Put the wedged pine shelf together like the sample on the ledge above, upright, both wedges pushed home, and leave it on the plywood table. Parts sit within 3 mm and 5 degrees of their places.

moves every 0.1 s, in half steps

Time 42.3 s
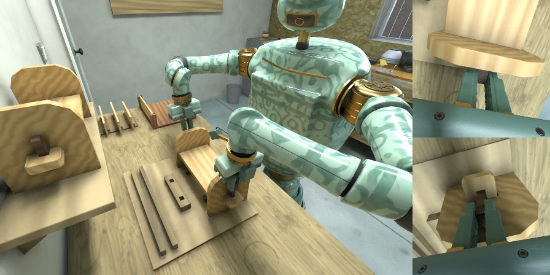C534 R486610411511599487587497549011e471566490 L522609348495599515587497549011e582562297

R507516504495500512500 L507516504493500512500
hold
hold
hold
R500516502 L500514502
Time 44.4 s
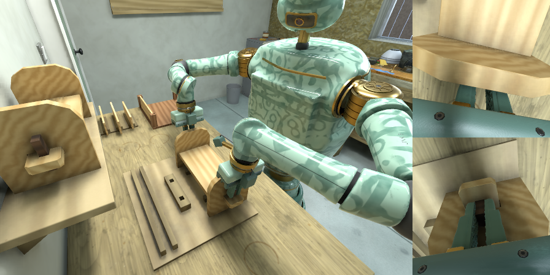C534 R487617411507599486587501549011e472570491 L522617349492599513587501549013e583566297

hold
L500500500
R502496501 L502496500
R500488502 L501486498
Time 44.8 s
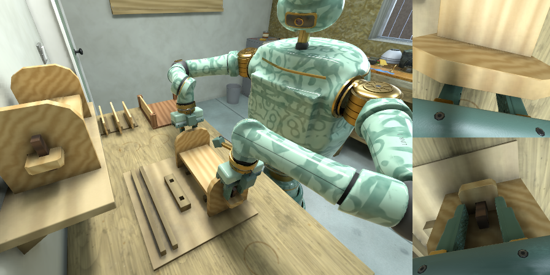C534 R487618411507599486587500549036e472570491 L522617349493599513587500549036e583566297

R499474504 L503472495
R496448509498500499500 L506446492500500502500
R494424516 L509424487502500501500
R491414521 L512414483
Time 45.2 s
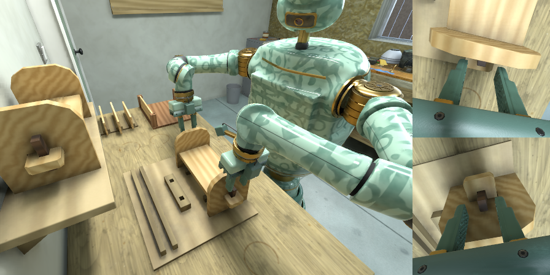C534 R485605413508599485587500549036e472565492 L524605347492599514587500549036e585561296

R489416521 L511416479502500501500
R492436516500500498500 L508436484
R495460512 L506460490
R497482505500500500500 L503482495
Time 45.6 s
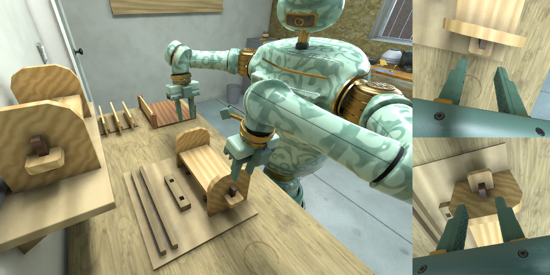C534 R484594416509598485587500549036e472558495 L525593344491598515587501549036e588554295

hold
R502500500
hold
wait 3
R500502502
